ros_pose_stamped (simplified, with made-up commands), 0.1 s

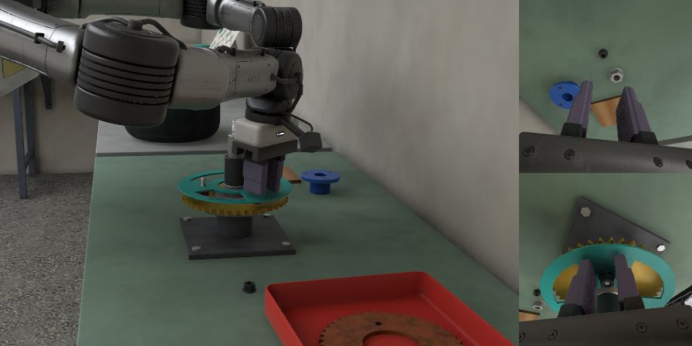R 498 -190 111, -5 5 -100, -71 -71 0, 23. L 534 45 162, 0 0 -100, -93 38 0, 30. Base. Camera 419 -1238 418, 7 96 -27, 100 -6 3
right_pose: {position: {x: 0.4981, y: -0.1901, z: 0.1106}, orientation: {x: -0.924, y: 0.381, z: 0.034, w: 0.012}}
right_gripper: {position: 0.0230}
left_pose: {position: {x: 0.5341, y: 0.0448, z: 0.1617}, orientation: {x: -0.557, y: 0.830, z: 0.001, w: 0.000}}
left_gripper: {position: 0.0297}
base: {forward: 0.0000, left: 0.0000, turn_left: 0.000}

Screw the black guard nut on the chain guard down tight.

right_pose: {position: {x: 0.5011, y: -0.1852, z: 0.1106}, orientation: {x: -0.988, y: 0.151, z: 0.036, w: 0.004}}
left_pose: {position: {x: 0.5341, y: 0.0447, z: 0.1619}, orientation: {x: -0.557, y: 0.830, z: 0.001, w: 0.000}}
base: {forward: 0.0000, left: 0.0002, turn_left: 0.000}
